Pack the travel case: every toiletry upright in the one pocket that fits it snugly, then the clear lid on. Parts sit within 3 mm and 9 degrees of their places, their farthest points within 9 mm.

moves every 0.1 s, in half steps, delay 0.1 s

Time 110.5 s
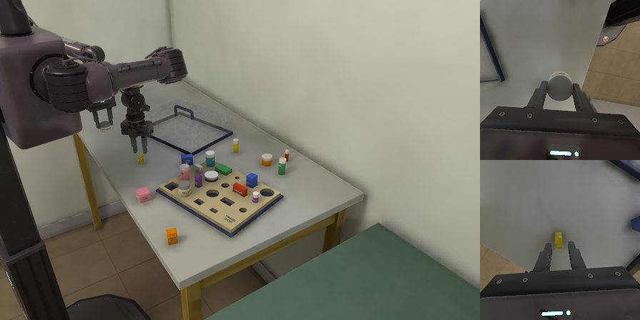C531 R407679568500600500599500485029e452577518 L362668604500600500424500435045e295571610

R497516497
R497524497
R497530497500500500480
R499524497
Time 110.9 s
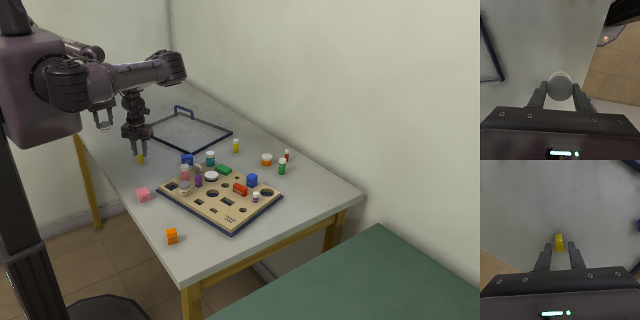C531 R407683568500600500599500484029e451579519 L362668604500600500424500435045e295571610

R499512496
R501504496
hold
hold
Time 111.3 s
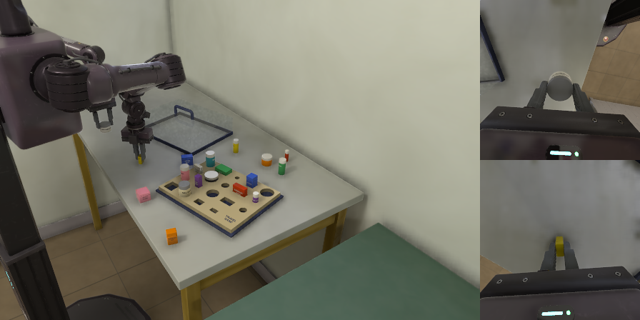C531 R406686568500600500599500485013e450582519 L362668604500600500424500435045e295571610

hold
R499498497500502500496
hold
hold
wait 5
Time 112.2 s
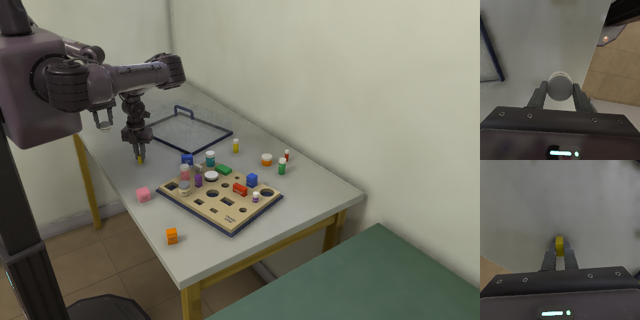C531 R406686568500600500599500484013e450582519 L362668604500600500424500435045e295571610

R499494496 L511494499500494500500
R499486496500498500500 L526490504500488500500
R503476492 L547484510500482500500
R502468488500498500500e508476494 L567478514500476500500
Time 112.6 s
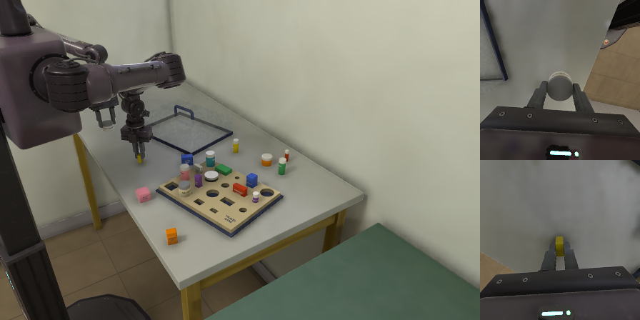C531 R406684568500600500599500484013e450581519 L366667605500600500429500430045e297570611

R501458484500496500500e511470491 L582474519500470500500
R501450484500494500500e511470491 L592472522500464500500
R500446481499494502500e515468488 L594472521500462500500e592478508
R500444481499494502500 L592472520502464501500e595472500
